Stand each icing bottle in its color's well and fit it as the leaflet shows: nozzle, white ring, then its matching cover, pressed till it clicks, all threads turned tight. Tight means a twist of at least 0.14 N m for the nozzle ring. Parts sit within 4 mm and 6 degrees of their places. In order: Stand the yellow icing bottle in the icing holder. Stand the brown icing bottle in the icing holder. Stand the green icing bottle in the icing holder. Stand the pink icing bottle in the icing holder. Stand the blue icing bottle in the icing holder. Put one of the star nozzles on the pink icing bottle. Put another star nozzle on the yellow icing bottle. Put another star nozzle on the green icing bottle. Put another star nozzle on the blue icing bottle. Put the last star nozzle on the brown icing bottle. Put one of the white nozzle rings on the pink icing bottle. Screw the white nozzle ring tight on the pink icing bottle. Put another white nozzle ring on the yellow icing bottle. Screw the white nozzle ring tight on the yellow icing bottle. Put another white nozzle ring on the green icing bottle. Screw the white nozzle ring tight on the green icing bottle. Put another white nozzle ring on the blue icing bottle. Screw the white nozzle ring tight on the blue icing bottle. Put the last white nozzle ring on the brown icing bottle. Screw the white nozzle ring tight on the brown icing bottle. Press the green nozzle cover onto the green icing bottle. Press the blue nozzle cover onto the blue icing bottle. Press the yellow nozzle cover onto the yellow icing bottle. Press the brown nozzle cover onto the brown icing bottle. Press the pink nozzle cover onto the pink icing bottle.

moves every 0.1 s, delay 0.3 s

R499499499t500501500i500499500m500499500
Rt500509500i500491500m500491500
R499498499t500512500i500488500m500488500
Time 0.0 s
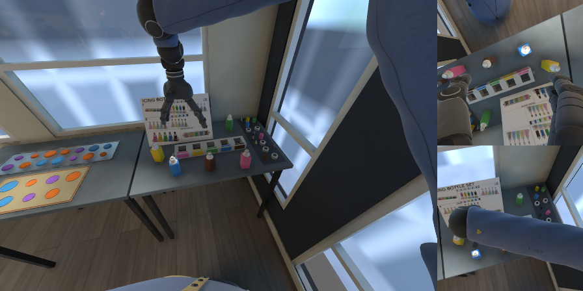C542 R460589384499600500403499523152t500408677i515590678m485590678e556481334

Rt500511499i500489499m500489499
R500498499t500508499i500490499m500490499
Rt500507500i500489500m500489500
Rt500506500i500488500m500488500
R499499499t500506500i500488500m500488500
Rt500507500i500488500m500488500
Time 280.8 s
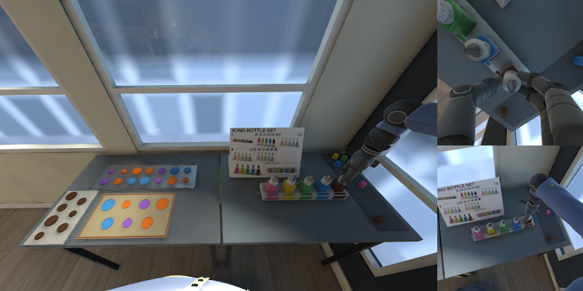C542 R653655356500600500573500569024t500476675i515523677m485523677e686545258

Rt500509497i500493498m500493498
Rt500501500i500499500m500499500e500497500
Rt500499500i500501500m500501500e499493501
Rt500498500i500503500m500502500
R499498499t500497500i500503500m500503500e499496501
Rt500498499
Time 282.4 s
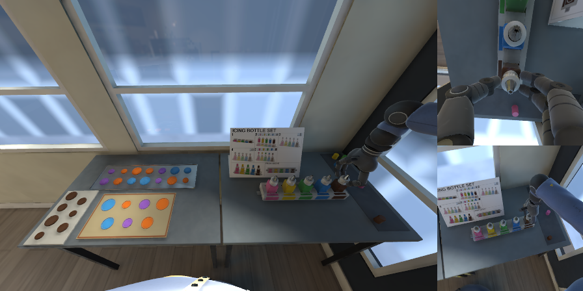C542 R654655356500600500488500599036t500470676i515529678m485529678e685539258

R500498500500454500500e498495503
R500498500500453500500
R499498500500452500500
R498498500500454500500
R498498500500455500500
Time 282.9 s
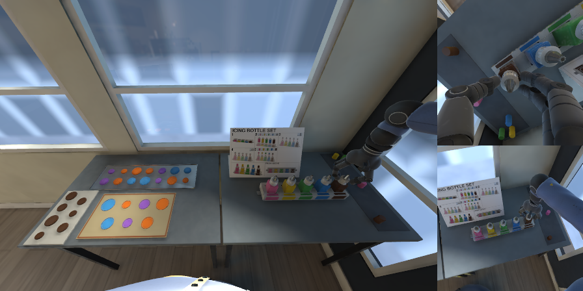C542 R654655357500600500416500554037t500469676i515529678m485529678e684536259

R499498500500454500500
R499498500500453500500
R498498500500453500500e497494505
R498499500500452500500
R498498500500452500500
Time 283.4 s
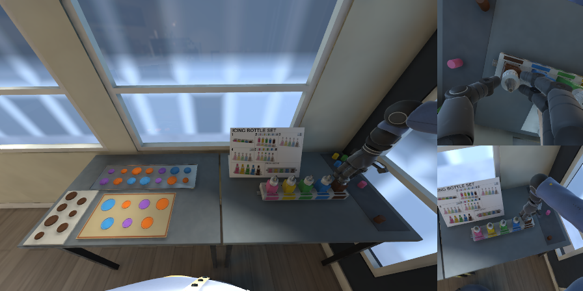C542 R654655357500600500405500468038t500469676i515529678m485529678e684535259

R499498499500452500500e497493504
R499498499500452500500
R498498499500452500500
R497498499500452500500
R498498499500452500500e497493504
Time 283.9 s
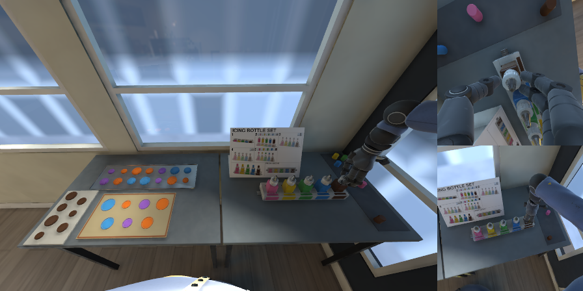C542 R654655357500600500467500406038t500469676i515529678m485529678e683531261

R498499499500453500500
R498498499500453500500
R498498498499452500500e497493504
R499498498499452500500
R499498499500452500500e497493503
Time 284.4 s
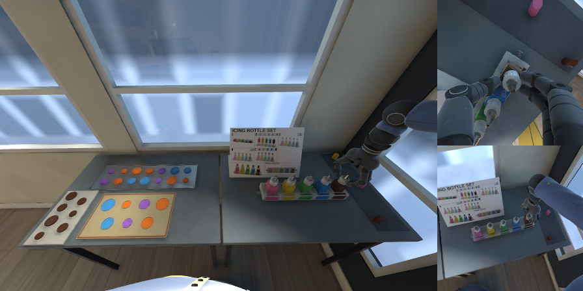C542 R653655357500600500562500422038t500469676i515529678m485529678e682527262

R499498499500452500500
R499498499500453500500
R499498498500468500500e497495503
R499498499500488500500
hold
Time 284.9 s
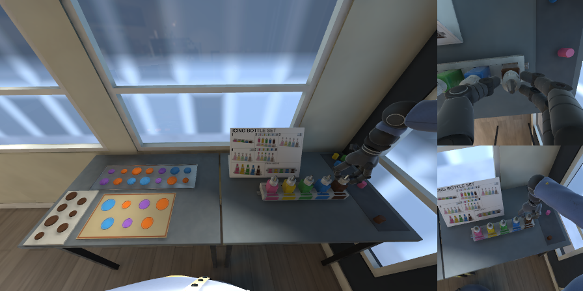C542 R653655357500600500600500493038t500469676i515529678m485529678e680523263

hold
R498499499t500502500i500497500m500497500e502507500
Rt500504500i500495500m500495500e504512499
R499499499t500504500i500495500m500495500
Rt500504500i500495500m500499500e503509499
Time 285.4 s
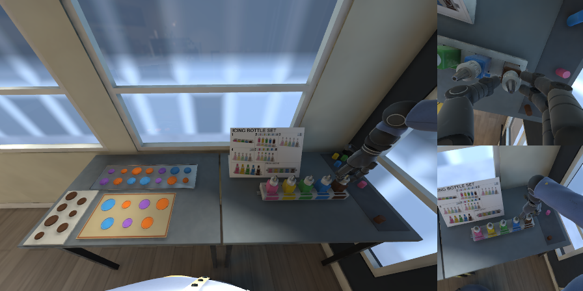C542 R653655357501600500598499522038t500469676i515529678m485529678e679520263

Rt500504500
R498498499500503500500t500510497i500493498m500491497
R498498500500520500500t500519492i500485494m500482494
R499498500500539500500t500524489i500480492m500478492
R499498500500547500500
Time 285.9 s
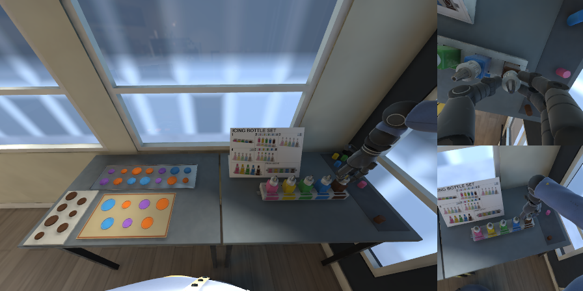C542 R653655357500600500598499521028t500474677i515524678m485526678e681524262

R499498500500547500500t500525489i500480493m500477492e502509500
R499498500501548499500t500528487i500478491m500475490
R499497500501548499500e502509500
R499497500500548500500t500527487
R499498500500548500500t500527488i500479492m500476491e502508500
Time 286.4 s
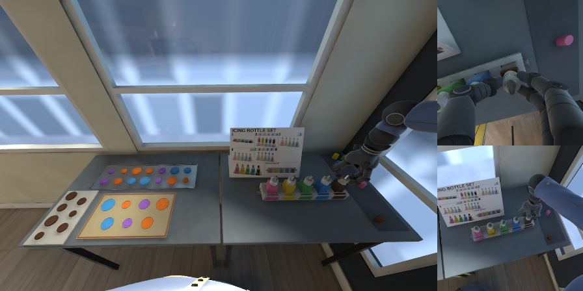C542 R653655357500600500586500448024t500476675i515522677m485524678e682529261

R500498500501548499500
R500498499501548499500e502507498
R499498499501548500500
R499498499500548500500
R500498499500548499500e502507499
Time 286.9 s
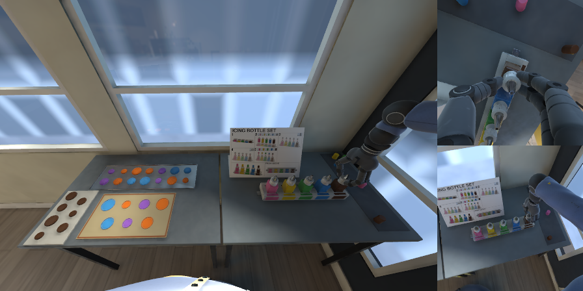C542 R654656357500600500520500402023t500476675i515521677m485524678e683532261

R500498499500548499500
R499498499501547500500t500526488i500480492m500477491e500501500
R499498498501545500500
R499497498500545499500
R499498498500546499500e501506500
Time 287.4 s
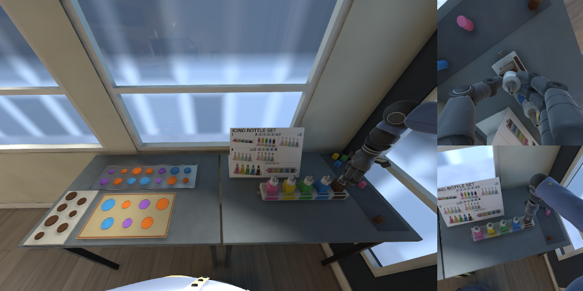C542 R654656357500600500427500431023t500476675i515521677m485524678e684535259

R498498499500547499500
R498498499500548499500
R499498498500548500500e501505499
R499498498501548500500
R498498499501547499500
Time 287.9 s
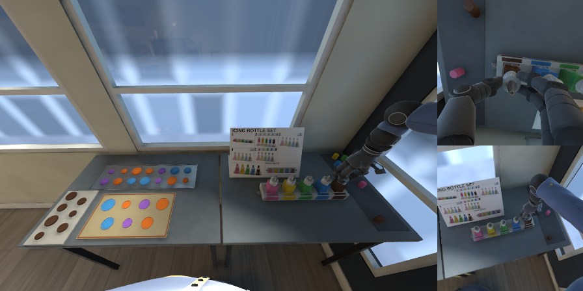C542 R654656357500600500401500512023t500476675i515521677m485524678e685538259

R498498499500546499500e501505500
R497498499500546500500
R497498499500546500500
R498498499500546500500e501507500
R498498499500546499500
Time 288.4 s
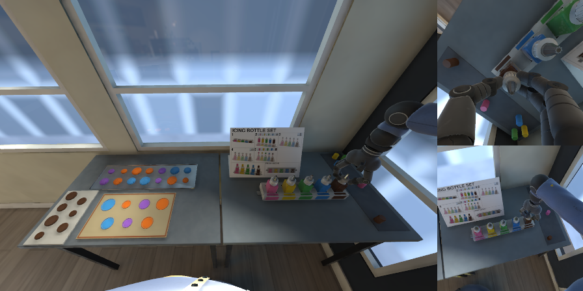C542 R654656356500600500448500585023t500476675i515521677m485524677e685541258

R498498499500546499500e500505502
R498498500500546500500
R498498500500546500500e500503501
R498498499500540500500
R498497500500522500500
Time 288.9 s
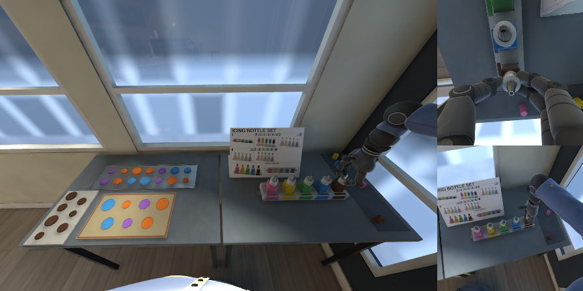C542 R654656356500600500524500597023t500476675i515521677m485524677e686543258

R498498499500507500500i500479492m500476491
Rt500523490i500482493m500478492
Rt500518493i500486495m500483494
hold
hold
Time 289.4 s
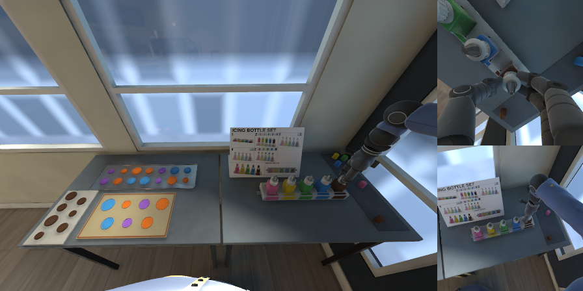C542 R653656356500600500572500569023t500476675i515521677m485524677e686544258

hold
R498497499
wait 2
Rt500516494i500488496m500485495
R499498500t500507497i500494498m500493498e499495502
Rt500499500i500501500m500501500e498491503
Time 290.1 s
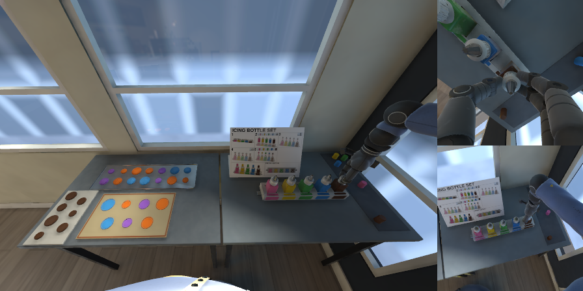C542 R653656356500600500572500570024t500476676i515521677m485524677e686544258

R498497499t500499500i500502500m500502500
Rt500498500i500503500m500503500
R499498499500497500500t500497500i500503500m500503500
R500498499500480500500e499498502
R500498498500462500500t500499500
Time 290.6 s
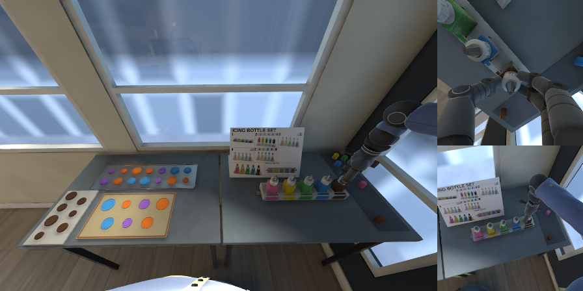C542 R653656356500600500572500570029t500473676i515524677m485526678e686541258

R499498498500454500500i500502500m500501500e499495501
R500499498500452500500t500499500i500503500
R500498500500453500500m500501500
R500499499499453500500e498496504
R500498499499452500500
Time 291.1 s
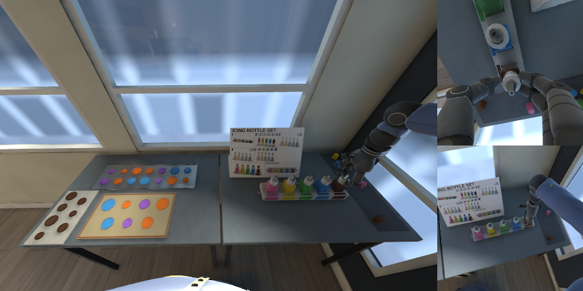C542 R653656356500600500513500599034t500471676i515527677m485529678e685539258

R500497500500452500500t500499500e498496503
R500498500500453500500
R499498500500454500500
R499499500500455500500
R499498500500456500500
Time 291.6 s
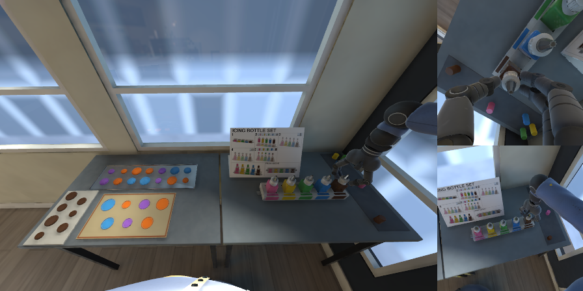C542 R654656356500600500437500577037t500470676i515529678m485529678e685536259

R499498500500455500500e498496503
R499498500499453500500
R498498500499452500500
R498498500500453501500e498497504
R499498500500467501500
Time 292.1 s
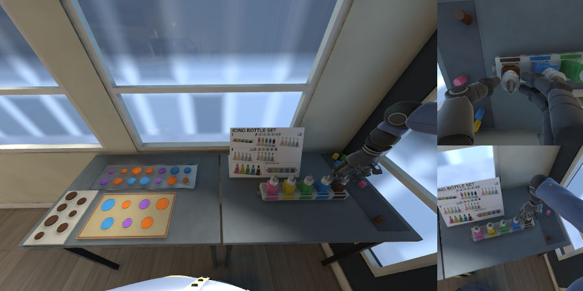C542 R654656357500600500400500501037t500469676i515529678m485529678e684535259

R499498499500487500500
R499499499
hold
hold
hold
